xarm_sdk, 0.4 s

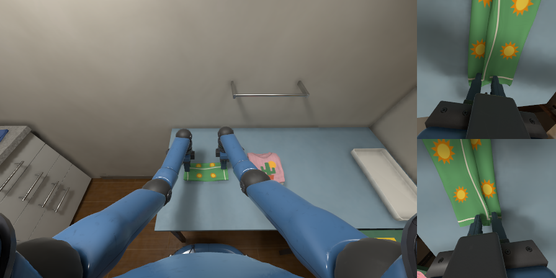R 571 -84 27, -23 0 -97, 97 0 -23, 24. L 555 120 26, -24 0 -97, -97 0 24, 24. Base. Head 0 52. Camera 106 0 856, 62 0 -78, 0 -100 0
right.set_servo_cartesian([571.2, -84.4, 26.7, -166.6, 0.0, 90.2])
right.set_gripper_position(219)
left.set_servo_cartesian([555.4, 120.2, 26.1, 166.3, 0.1, -89.9])
left.set_gripper_position(221)
base.move(0.0, 0.0, 0.0)
head.move(0.0, 51.6)

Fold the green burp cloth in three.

right.set_servo_cartesian([578.4, -84.4, 28.6, -171.8, 0.0, 90.2])
left.set_servo_cartesian([566.2, 120.6, 28.7, 171.5, -0.4, -90.3])
base.move(-0.1, 0.1, 0.0)
head.move(0.0, 51.8)
